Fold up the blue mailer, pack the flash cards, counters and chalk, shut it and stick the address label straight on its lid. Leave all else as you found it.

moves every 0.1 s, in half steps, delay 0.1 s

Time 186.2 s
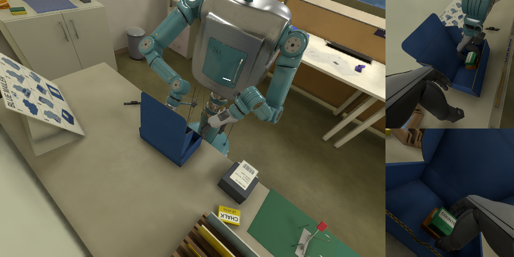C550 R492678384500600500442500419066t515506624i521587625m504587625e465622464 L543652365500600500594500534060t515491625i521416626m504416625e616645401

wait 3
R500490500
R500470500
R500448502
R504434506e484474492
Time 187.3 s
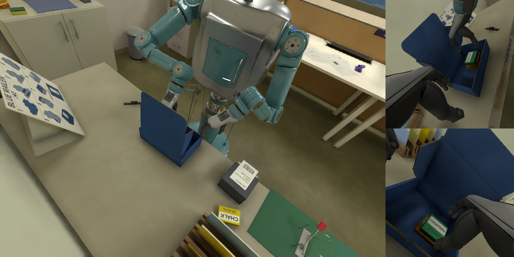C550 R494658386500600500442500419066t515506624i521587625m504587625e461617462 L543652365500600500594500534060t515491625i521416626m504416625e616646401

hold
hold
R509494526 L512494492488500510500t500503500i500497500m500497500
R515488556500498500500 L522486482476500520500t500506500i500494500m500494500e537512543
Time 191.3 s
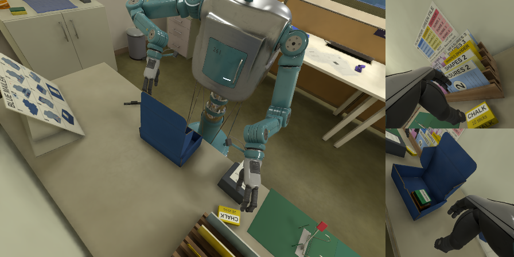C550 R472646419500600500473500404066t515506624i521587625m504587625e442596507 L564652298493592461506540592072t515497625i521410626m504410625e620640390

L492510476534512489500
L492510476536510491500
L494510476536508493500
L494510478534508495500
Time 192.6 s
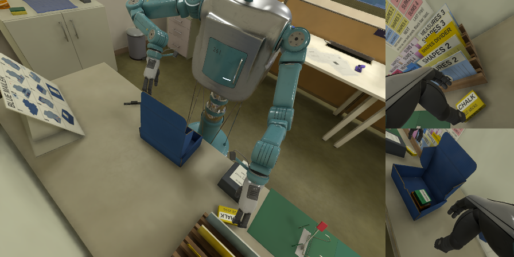C550 R472646419500600500473500404066t515506624i521587625m504587625e442596507 L562661292500600500520500598072t515497625i521410626m504410625e610627373

L500580500t500498500i500501500
L498574500t501492500i500505500m500503500
L500560500t500498500i500502500
L500546500t500498500i500501500m500502500
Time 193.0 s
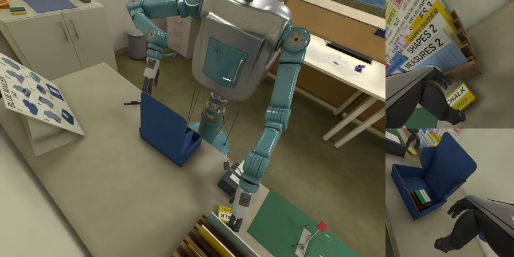C550 R472646419500600500473500404066t515506624i521587625m504587625e442596507 L562678292500600500519500598068t515495625i521411626m504411625e608630376

L500526500
Lt500497500i500502500m500501500
Lt500491500i500506500m500503500
Lt500501500i500499500m500501500
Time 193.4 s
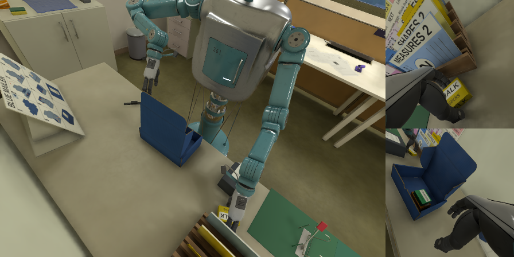C550 R472646419500600500473500404066t515506624i521587625m504587625e442596507 L561684292500600500520500598064t515492625i521413626m504413625e607630377

Lt500498500i500503500m500505500
Lt500497500i500504500m500505500
Li500511500
Li500504500m500505500
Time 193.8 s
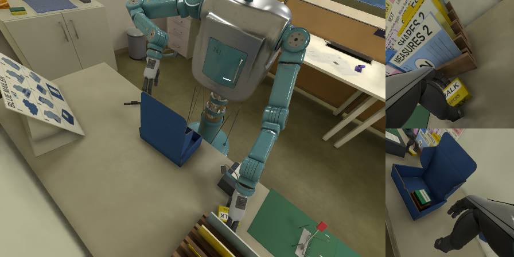C550 R472646419500600500473500404066t515506624i521587625m504587625e442596507 L561684292500600500519500598057t515489625i521417626m504418625e607630377

Lt500501500i501500500m500505500
Li500501500m500501500
Lt500493499i500506499m500501499
Lt501485498i500510499m500502499
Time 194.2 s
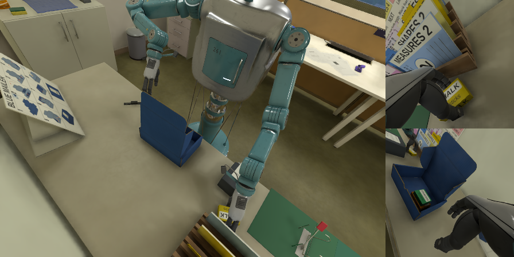C550 R472646419500600500473500404066t515506624i521587625m504587625e442596507 L562684292500600500519500598053t515488625i521420626m504421626e607630377

Lt501482497i500511498m500504499
hold
Li499512498m500506499
Lt501484498
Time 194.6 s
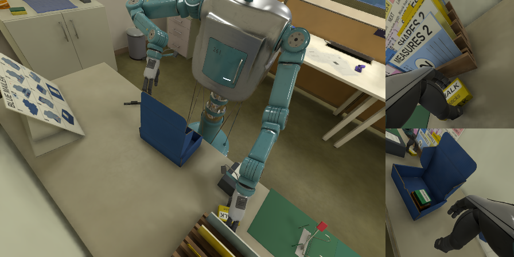C550 R472646419500600500473500404066t515506624i521587625m504587625e442596507 L562684292500600500519500598049t515485624i521422625m504421625e607630377

hold
hold
L500464500
L500426500
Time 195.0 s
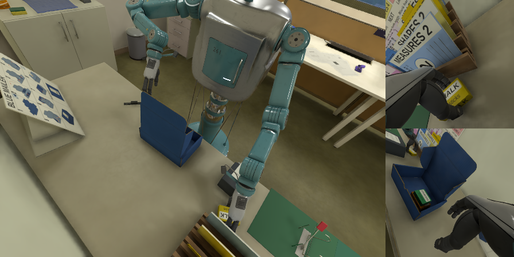C550 R472646419500600500473500404066t515506624i521587625m504587625e442596507 L562684292500600500519500598049t515486624i521422625m504421625e607630377

L500398500
L500392504e516482480
L496392520
L493402542502504500500
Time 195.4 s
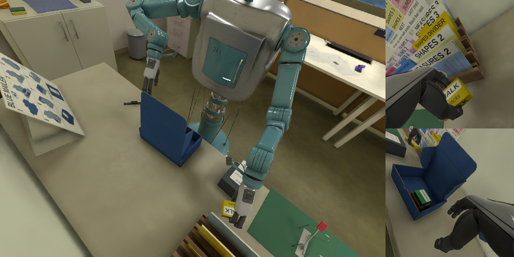C550 R472646419500600500473500404066t515506624i521587625m504587625e442596507 L562665292500600499519501598049t515486624i521422625m504421625e610628374

L489422570502508500500
L486444590500510500500
L484456602502510500500
L482460606502510500500
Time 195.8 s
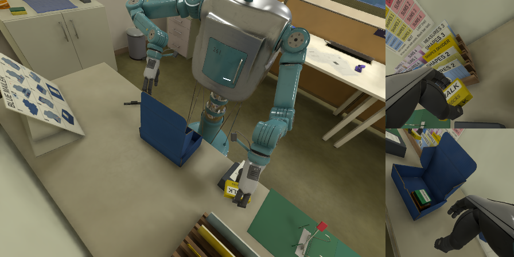C550 R472646419500600500473500404066t515506624i521587625m504587625e442596507 L560648306500600499524501597049t515486624i521422625m504421625e614630376

L482460606502512500500
L482462606502512500500
L482460606502510500500
L482462606502510500500
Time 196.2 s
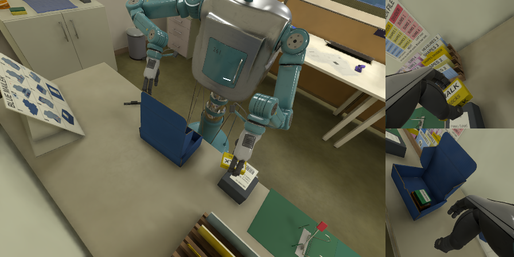C550 R472646419500600500473500404066t515506624i521587625m504587625e442596507 L556639328500600499531501595049t515486624i521422625m504422625e615634381

L482462598502510500500e500490488
L480462592500510500500e545440431
L482462592502512500500e562390393
L484466598504510500500e540366393
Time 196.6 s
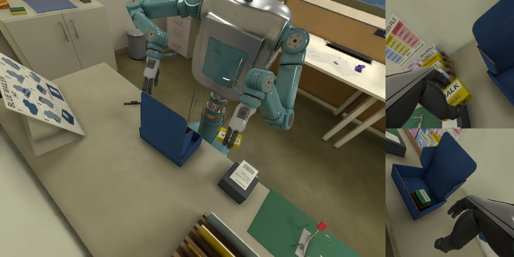C550 R472646419500600500473500404066t515506624i521587625m504587625e442596507 L552631349499600498538502592049t515486624i521422625m504422625e617631377

L472482597504510498500e492390424
L452506589504512498500e451436459
L431534565504514500500e440468479
L421560534502512502500e446482491
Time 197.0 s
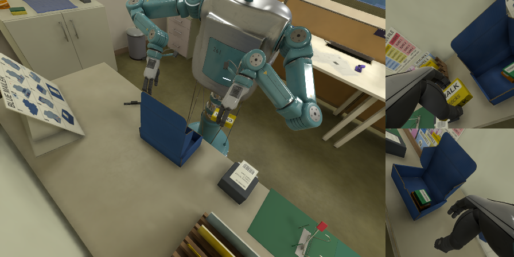C550 R472646419500600500473500404066t515506624i521587625m504587625e442596507 L546627368500600499546501589049t515486624i521422625m504422625e617609361

L416574512502510502500e452502503
L416578504502510502500
L414580502500510500500
L416580500500510502500
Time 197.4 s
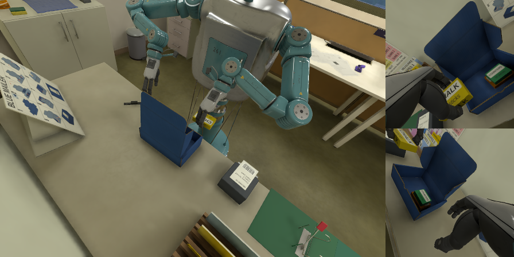C550 R472646419500600500473500404066t515506624i521587625m504587625e442596507 L530641373500600500553500585049t515486624i521422625m504422625e606609361

L426584498500510502500
L444588495
L462592491500504502500
L478592486
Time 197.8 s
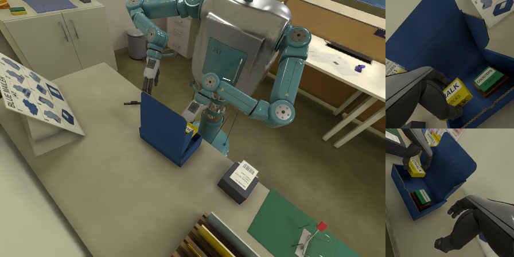C550 R472646419500600500473500404066t515506624i521587625m504587625e442596507 L515659373501600500558500582049t515486624i521422625m504422625e597616366

L488588486
L494578488t500483498
L496562492
L498544496
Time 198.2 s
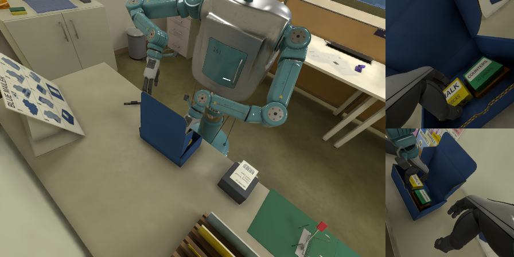C550 R472646419500600500473500404066t515506624i521587625m504587625e442596507 L511677371500600500558500581049t515486624i521422625m504422625e597622371

L500526498
hold
L500502500
hold
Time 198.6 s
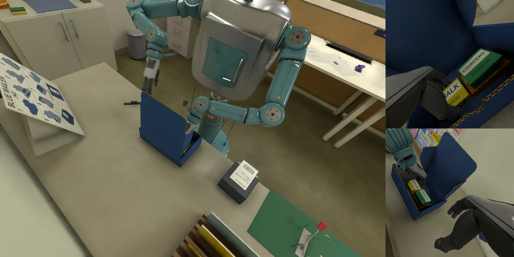C550 R472646419500600500473500404066t515506624i521587625m504587625e442596507 L511683370500600500558500581049t514486624i521422625m504421625e597625373

Lt501484498i500511499
Lt500492499i500505499m500503499
Lt500501500i500499500m500499500
hold
Lt500501500i500498500m500498500
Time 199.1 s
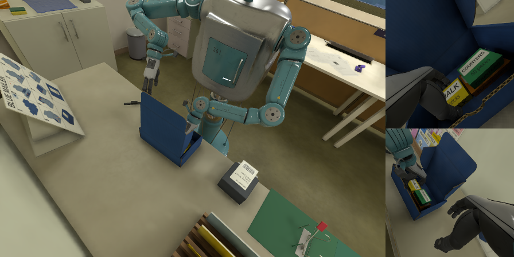C550 R472646419500600500473500404066t515506624i521587625m504587625e442596507 L511683370500600500558500581051t514487624i521422625m504421625e597625373

Lt500502500i500498500m500498500
Lt500503500i500497500m500496500
Lt500508500i500492500m500493500
Lt501506500i500493500
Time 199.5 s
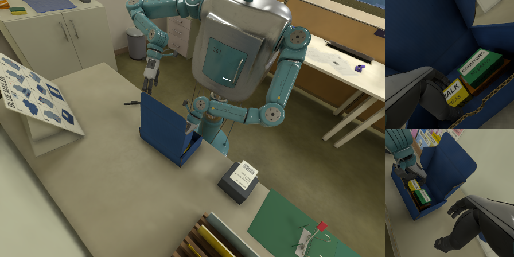C550 R472646419500600500473500404066t515506624i521587625m504587625e442596507 L511683370500600500558500581056t514489625i521419625m504418625e597625373

hold
hold
hold
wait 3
L500484500
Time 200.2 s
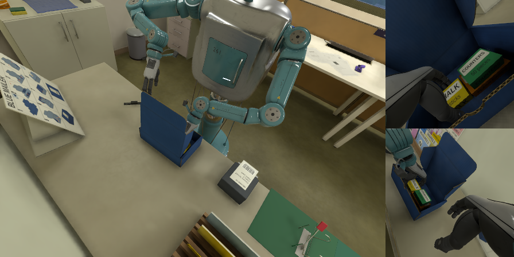C550 R472646419500600500473500404066t515506624i521587625m504587625e442596507 L511683370500600500558500581068t515495625i521412625m504412625e597625373

L500460500
L502434502e500474480
L506416506e497468474
L508406512e498468476
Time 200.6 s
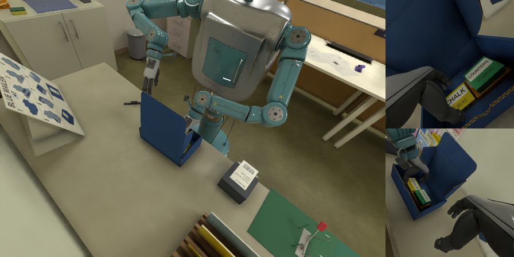C550 R472646419500600500473500404066t515506624i521587625m504587625e442596507 L511673370500600500558500581068t515495625i521412625m504412625e597622371

L508404514e494470478
L506426510
L504466504
hold
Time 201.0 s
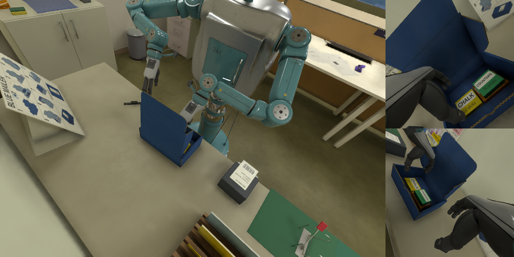C550 R472646419500600500473500404066t515506624i521587625m504587625e442596507 L513656373499600500558500581068t515495625i521412625m504412625e596616366

hold
hold
R500494500e504500502 L498492500e500516518
R500478500e512504506 L498478500e503532544
R500464500e520504510 L500464502e505534566
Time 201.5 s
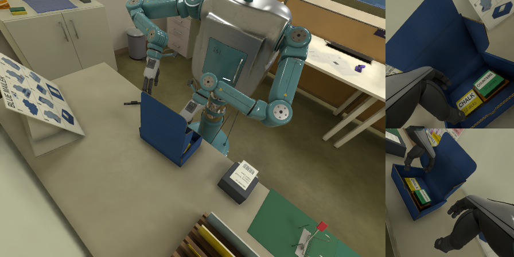C550 R472646419500600500473500404066t515506624i521587625m504587625e443596507 L513655373500600500559500581068t515495625i521412625m504412625e596617367

R500460502e522502510 L502460502e501526572
R500466500e522506508 L502468500e497522572
R500484500e520520504 L500486500e493530568
Re514520502 Le493526548
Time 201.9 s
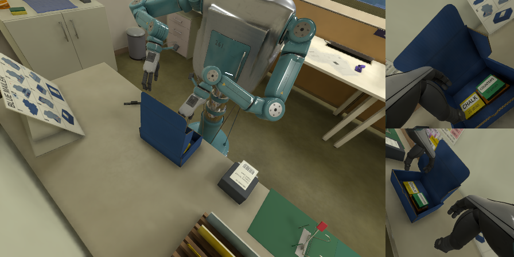C550 R472638419500600500473500404066t515506624i521587625m504587625e447597509 L513647373500600500559500581068t515495625i521412625m504412625e596623382

L500502500
hold
hold
R520482476496506502500t500502500i500499500m500499500 L528500519500502502500t500499500i500501500m501501500
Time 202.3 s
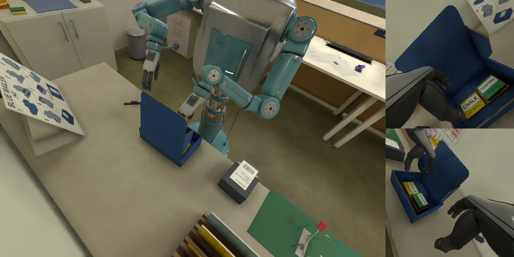C550 R472637419500600500473500404066t515506624i521587625m504587625e449600509 L513647373500600500558500581068t515495625i521412625m504412625e595626388

R541466451492514504500t500507500i500493500m500493500 L553500535500508504500t500495500i500505500m501505500
R557454433490518504500t500512500i500488500m500488500 L550504521498518508500
R561450427488520504500t500512500i500488500m500488500 L532506499496528512500t500495500i500505500m500505500
R560450425488520506500t500511500i500488500m500488500 L520506486496532516500t500496500i500505500m500505500
